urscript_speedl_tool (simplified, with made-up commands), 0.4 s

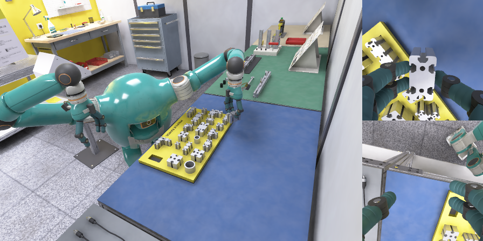R -367 444 632, 1 100 0, 26 0 97, 67, tips 0 -43 146, 12 41 147, -12 41 147. L 192 557 876, 0 100 0, 39 0 -92, 25, tips 0 21 145, 12 -21 147, -12 -21 147. Base. Camera 655, -6 55 84, 99 11 0

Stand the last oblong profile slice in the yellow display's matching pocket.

right: speedl(in_tool([0.000, 0.000, 0.000, 0.00, 0.00, 0.00]), a=5)
right: rq_move(118)
right: set_thumb([0.000, 0.000, 0.000])
right: set_index([0.000, 0.000, 0.000])
right: set_middle([0.000, 0.000, 0.000])
left: speedl(in_tool([-0.264, 0.020, -0.011, 0.02, 0.00, 0.58]), a=5)
left: rq_move(235)
left: set_thumb([0.000, 0.000, 0.000])
left: set_index([0.000, 0.000, 0.000])
left: set_middle([0.000, 0.000, 0.000])
set_base([0.000, 0.000, 0.000])
